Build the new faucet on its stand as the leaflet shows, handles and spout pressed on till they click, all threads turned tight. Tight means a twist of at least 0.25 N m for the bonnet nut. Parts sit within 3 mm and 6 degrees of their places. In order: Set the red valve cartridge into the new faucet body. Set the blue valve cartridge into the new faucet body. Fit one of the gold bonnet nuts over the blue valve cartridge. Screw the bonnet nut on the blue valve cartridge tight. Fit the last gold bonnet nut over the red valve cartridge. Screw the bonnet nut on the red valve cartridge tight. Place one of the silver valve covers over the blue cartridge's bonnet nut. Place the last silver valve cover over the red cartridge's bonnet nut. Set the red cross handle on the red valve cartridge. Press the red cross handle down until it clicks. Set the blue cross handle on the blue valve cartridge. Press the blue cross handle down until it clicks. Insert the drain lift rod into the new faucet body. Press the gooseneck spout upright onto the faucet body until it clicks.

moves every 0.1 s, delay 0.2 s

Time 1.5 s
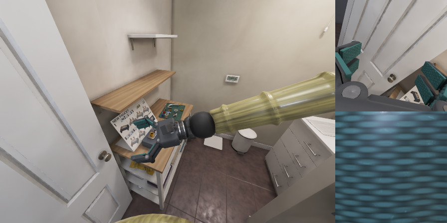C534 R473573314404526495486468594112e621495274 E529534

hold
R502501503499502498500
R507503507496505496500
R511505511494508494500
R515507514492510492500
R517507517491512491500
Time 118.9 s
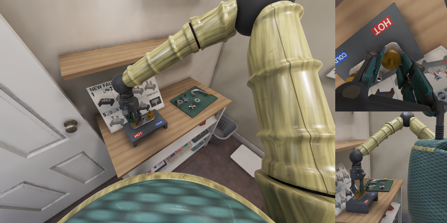C546 R452620353499600500407499536036e555504340 E503546

R498501500500559499500e471471474
R498501500500559499500e468472472
R498501500500559500500e467473471
R498500500500544500500
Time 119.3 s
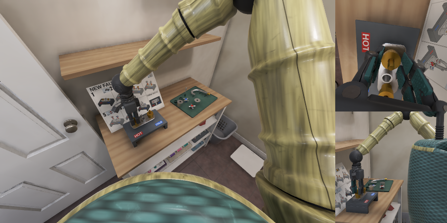C546 R452621353499600500475500597038e542489327 E503546

R498501500501520500500
Re497499497
R498501500500502500500
hold
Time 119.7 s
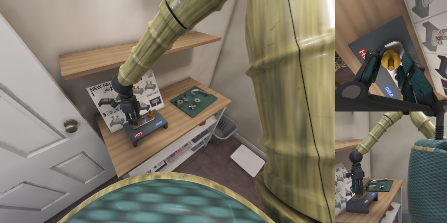C546 R452621353499600500512500599036e535484321 E503546

R498501500500501500526
hold
hold
hold
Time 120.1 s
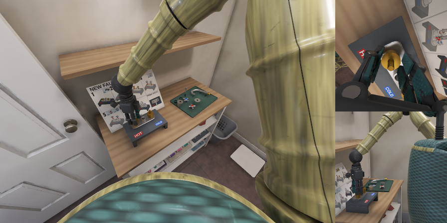C546 R451621353500600500513500599059e535484321 E503546

hold
R500491500e500493493
R500480500e498484484
R500471499e496478475
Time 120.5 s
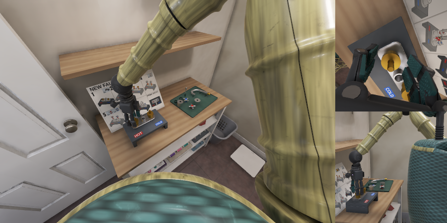C546 R451619353500600500513500599062e535483320 E503546

R501468500e494475470
R511475507502487500500e502481477
R523486516504470499500
R533496522505458498500
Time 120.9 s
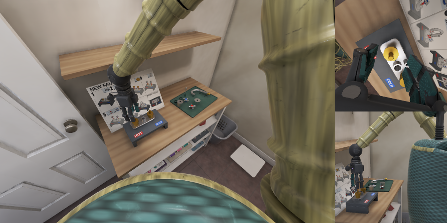C546 R453608354499600502506498600062e535474310 E503546

R539502526506451497500e548509518
R540504526507449495500e551513519
R539504525508448494500e549514517
R539504526508448492500e548514514
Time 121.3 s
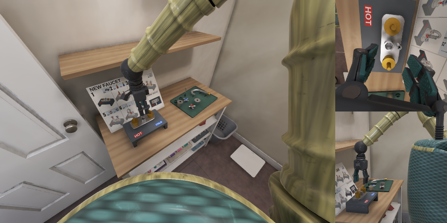C546 R468607364499599511441491580062e553477316 E503546

R540505526507448490500e546515512
R540505526507448488500e544516510
R540506526507449487500e541515507
R540507526507450486500e538515505
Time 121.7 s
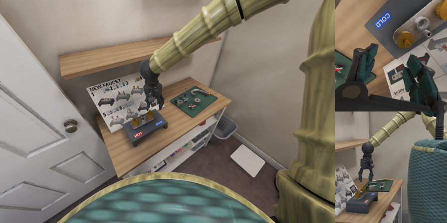C546 R486609375500597522401497514062e574484322 E503546

R540508526507450484500e536514503
R540508526507450483500e533513501
R539509526507450482500e531512499
R540510526507451480500e528511498
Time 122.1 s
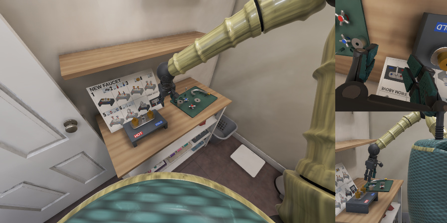C546 R503612387501594533420520444062e590491323 E503546

R540511526508452479500e525510497
R540512526508452478500e523508496
R540513526507452477500e519506496
R540514526507453475500e514504496
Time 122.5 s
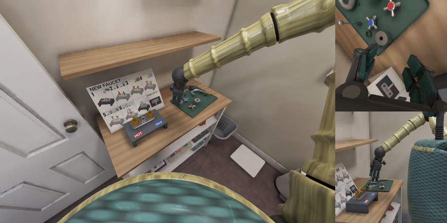C546 R520617398501589545486544411062e602495322 E503546

R540514526507454474500e508502497
R540514526507455472500e503499498
R539514526508456471500e498498500
R539514525508458470500e493498501
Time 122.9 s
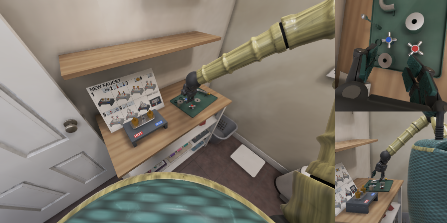C546 R538623410500584554560543433062e607497321 E503546

R538514525507460469500e491498503
R533512522506465473500e498503504
R524510516504475479500e504507505
R515507509503485487500e504507504
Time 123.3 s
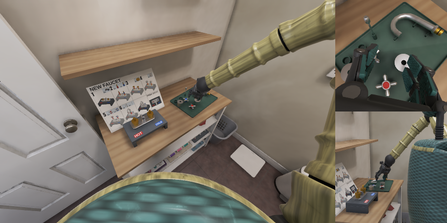C546 R554630420500578563598512485062e605497322 E503546

R506503504502494494500
hold
R499499499500500500500
hold
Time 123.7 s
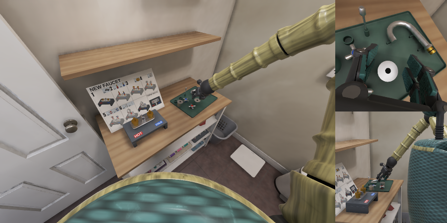C546 R558632423501576566600500499062e606499323 E503546

R500500500
R500505500
R501514500
R502520500
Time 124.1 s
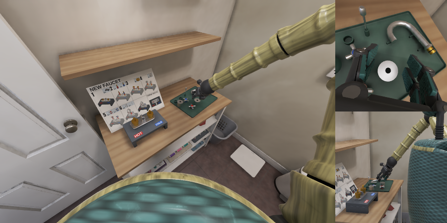C546 R558632423501576565600500499062e606499324 E503546

R502519500
R500513499
R499505499
hold
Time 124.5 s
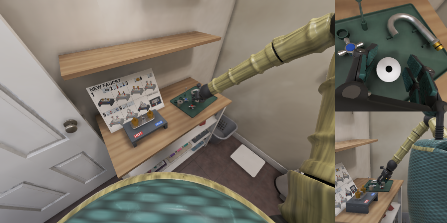C546 R559640423501576565600500499062e609505327 E503546

hold
hold
R499500500500501500479
hold
hold
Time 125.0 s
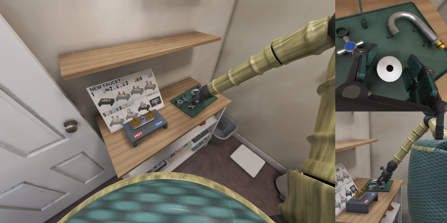C546 R558640423501576565600500498060e609506327 E503546

hold
R500498500
R500488500500500500494
R498476499
R486470491500499500500
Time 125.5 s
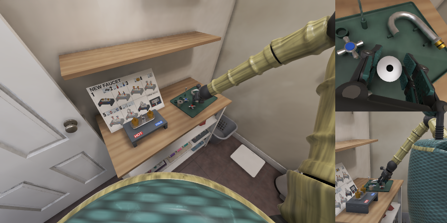C546 R558640423501576565600500498046e608504326 E503546

R472470482
R463474477500498500500
R458478475e479479490
R457479475500498500500e478480491
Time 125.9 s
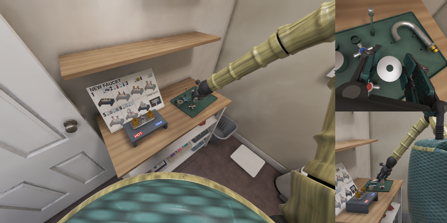C546 R551628418500576566600500500046e601493321 E503546

R457479474500498500500e475479491
R457479474500498500500e474479491
R456481474499498500500e473481491
R457483474499497500500e472482490
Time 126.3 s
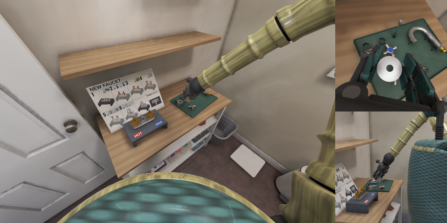C546 R532619406498575566600500502046e591484317 E503546

R457485474500497500500e471484491
R455486473e471485492
R455487473500498500500
R455489472500497500500
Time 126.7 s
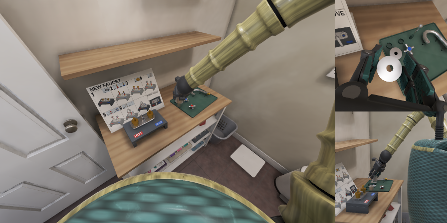C546 R516612396496576565600500506046e582478314 E503546

R455490472
R454492472500498501500e469492494
R454493473499497500500e470493494
R456494474499497500500
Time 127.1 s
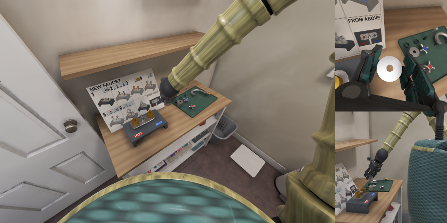C546 R494607383495575566600500508046e564472309 E503546

R459494475500498500500
R468497480500498501500
R478501487
R490502494
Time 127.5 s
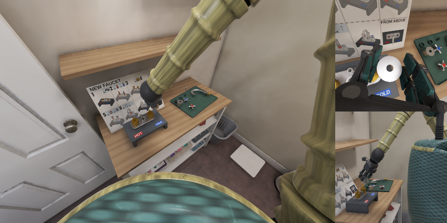C546 R478605372493576565599499512046e553470307 E503546

hold
hold
hold
R499503500
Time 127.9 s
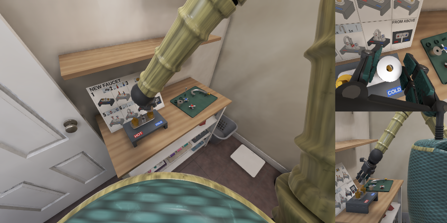C546 R472605369491576565599500513046e549469306 E503546

R499506500500500499500e498504506
R499507500
R500507500
R500510500
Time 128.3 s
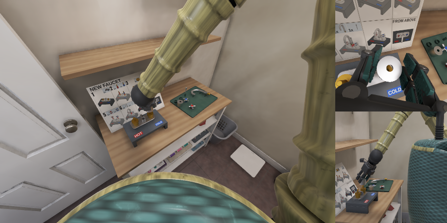C546 R472606369492576565599500513046e548470307 E503546

R500514499
R500517500
R500517500
R500517500
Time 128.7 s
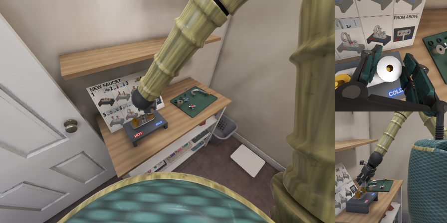C546 R472612369492576565599500513046e546474312 E503546

R500518499
R499515499
R499511499e500510511
R500505500e502506507
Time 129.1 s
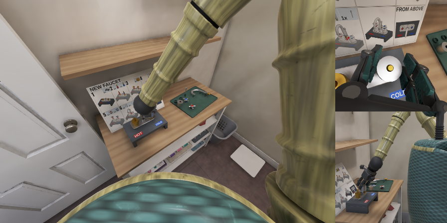C546 R472620369492576565599499513046e543479317 E503546

Re502502503
hold
hold
R499501500500500500515
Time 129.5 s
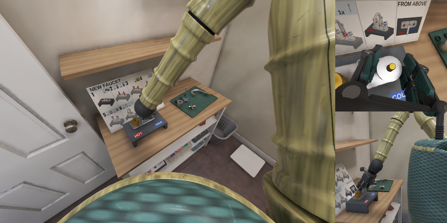C546 R472622369492576565599500513046e544480319 E503546

hold
hold
hold
R500494500
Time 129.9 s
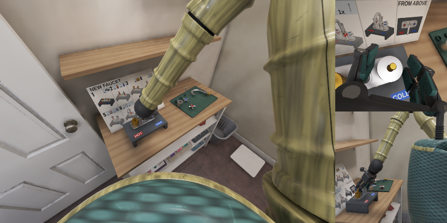C546 R472622369492576565599500513061e543480319 E503546

R500484500
R500476500
R500472499
R505475504
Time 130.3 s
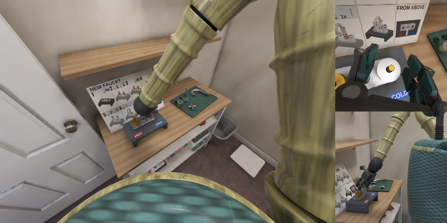C546 R472616369492576565599500513062e545476314 E503546

R513480512
R522491521500501500500e523498499
R530505527500502500500e525508511
R534515532500502500500e525514518
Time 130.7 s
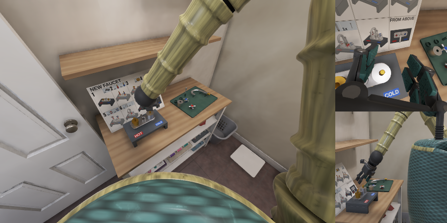C546 R477608374492576565599500512061e551471309 E503546

R535517533500502500500e524516518
R535517532500502500500e524516517
R535517532500502500500e523517517
R535517533501502500500e523517516
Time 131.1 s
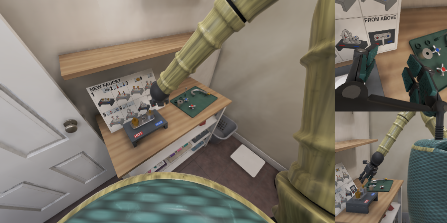C546 R490613386494576565600500510061e560476315 E503546

R535516533501502500500e523517515
R535516532500502500500e522517514
R535516532500502500500e521518514
R534516531500502500500e520518513
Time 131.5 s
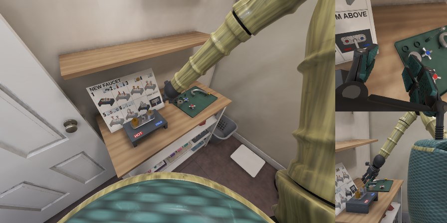C546 R505621400495576565600500507061e570483322 E503546

R533516530500502500500e518518512
R528514525501502499500e514516510
R519511518e510513508
R511507510e506508505
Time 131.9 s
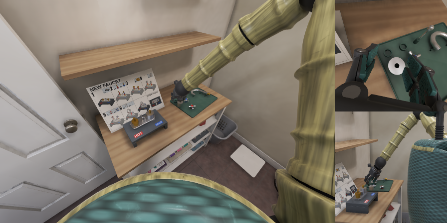C546 R520628414497576565600500504061e578491327 E503546

Re503503502
hold
R499499500
hold
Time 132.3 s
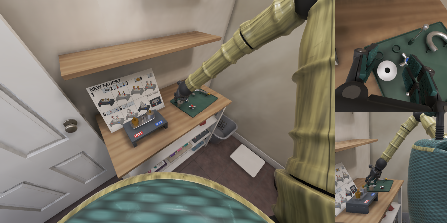C546 R524630418498576565600500504061e581495330 E503546

hold
R500509500499501500500
R500519500
R500521501
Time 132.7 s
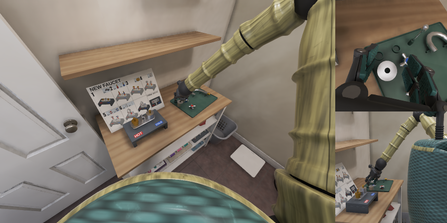C546 R524632418498576565600500503061e581496331 E503546

R500517501500500501500
R500508499
hold
hold
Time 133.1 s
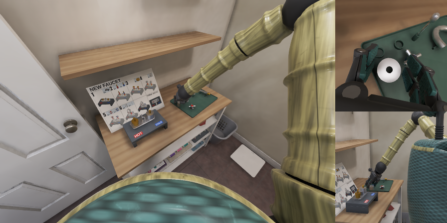C546 R524639418498576565600500503062e582501334 E503546

hold
R500500500500500500479
hold
hold
hold
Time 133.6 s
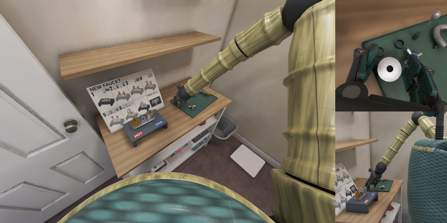C546 R524639418498576565600501503057e582501334 E503546

R500497500
R500486500
R497475498500499500500e496480486
R486468488499495499500e491473481
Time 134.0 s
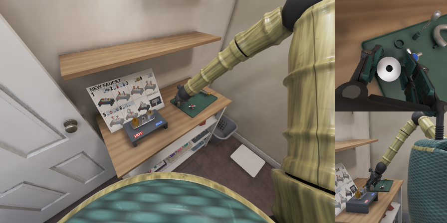C546 R524639418498576565600501503046e582501334 E503546

R474468478498490499500e484468477
R466471471497486499500e480467475
R463474468496484499500e479469475
R463475467496484499500e477471474
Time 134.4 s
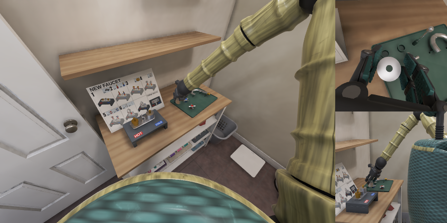C546 R516625411492577563599500513047e576487324 E503546

R463475468497484499500e476471473
R462476468498483500500e476473472
R461477466498483501500e476475473
R461479466499483501500e478479474
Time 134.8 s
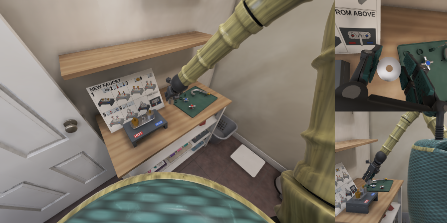C546 R503616399481580557594499533047e569477315 E503546

R461480466499483500500e480481476
R460482465499483501500e484485479
R459483465499482502500
R459486464500482502500
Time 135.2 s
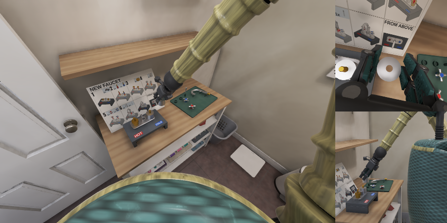C546 R486606385467580550583500555047e560468304 E503546

R459487465501482502500
R459488464501482502500
R459490464502482503500
R460496466502483503500
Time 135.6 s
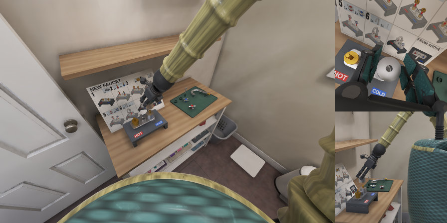C546 R467599367453579539564500577047e556464298 E503546

R466504471502485503500
R478514481501490503500
R490518491500495502500
R498513498
